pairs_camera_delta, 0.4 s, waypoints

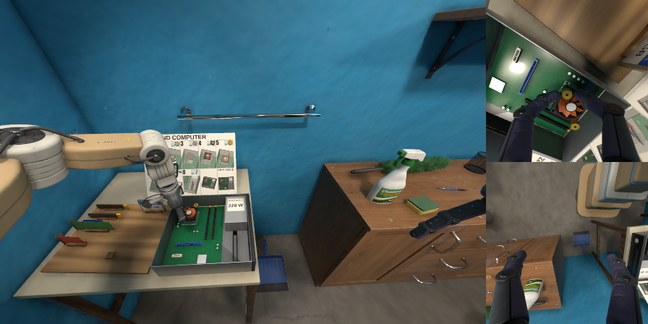R 393 132 287, 0 80 60, -99 -7 9, 126, tips 0 -74 146, 0 74 147. L -237 202 611, 0 79 61, -61 -48 63, 22, tips 0 20 146, 0 -19 146. Base. Camera 1388, 0 -80 -61

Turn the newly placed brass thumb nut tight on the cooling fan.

R: position x=+0 y=+0 z=+0 rotation rx=+0.1 ry=+0.0 rz=+0.0 index index_x=+0 index_y=+0 index_z=+0 | L: position x=+0 y=+0 z=+0 rotation rx=-0.1 ry=-43.2 rz=-33.2 grip=+1 thumb thumb_x=+0 thumb_y=+0 thumb_z=+0 index index_x=+0 index_y=+0 index_z=+0
